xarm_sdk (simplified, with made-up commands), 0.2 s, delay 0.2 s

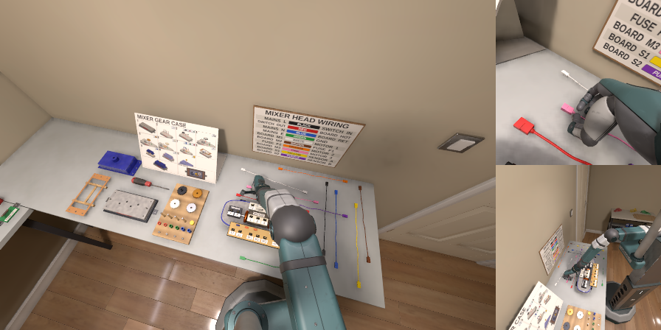R 36 675 -5, -27 11 -96, 37 93 0, 2, tips 18 35 106, 18 59 107, 6 44 74. Base. Head 82 58. Camera -51 241 931, 7 52 -85, 99 -14 0
arm.set_servo_cartesian([36.1, 675.3, -4.6, 180.0, -17.1, 158.2])
arm.set_gripper_position(14)
arm.move_thumb(18.0, 34.9, 105.9)
arm.move_index(18.3, 59.4, 107.4)
arm.move_middle(6.2, 43.5, 73.9)
base.move(0.0, 0.0, 0.0)
head.move(82.0, 58.1)

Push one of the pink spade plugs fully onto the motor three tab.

arm.set_servo_cartesian([31.7, 677.2, -5.8, 180.0, -17.1, 158.7])
arm.set_gripper_position(22)
arm.move_thumb(17.6, 33.6, 106.4)
arm.move_index(18.3, 58.9, 107.8)
arm.move_middle(6.2, 43.5, 73.8)
